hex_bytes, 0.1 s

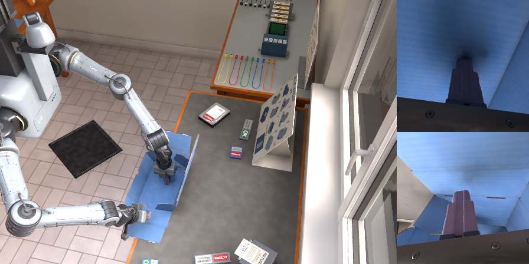R -215 1514 883, 39 79 47, -91 26 32, 0. L -143 1545 1078, 5 100 -6, 97 -7 -24, 0. Base. Camera 2310, 0 74 67, 100 0 0

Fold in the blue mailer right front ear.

89590D7508558D67C5FFF800800800800800800FFF800800800
